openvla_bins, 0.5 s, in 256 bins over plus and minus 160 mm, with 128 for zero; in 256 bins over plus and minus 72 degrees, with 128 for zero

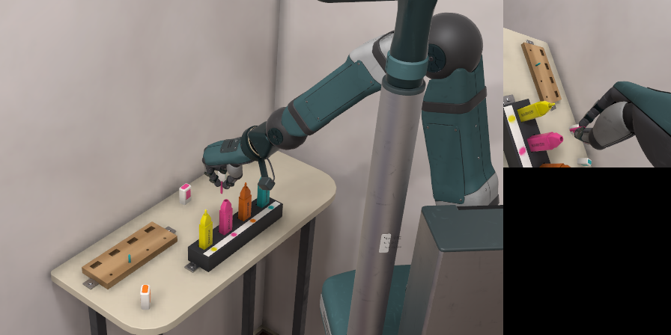R -58 29 1599, -4 57 82, -95 -28 15, 0, tips 15 39 124, 16 55 125, 6 44 68. Base. Camera 1083, 3 -83 -56

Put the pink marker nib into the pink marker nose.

132 126 129 129 128 129 0 128 128 128 128 128 128 128 128 128 128 128 128
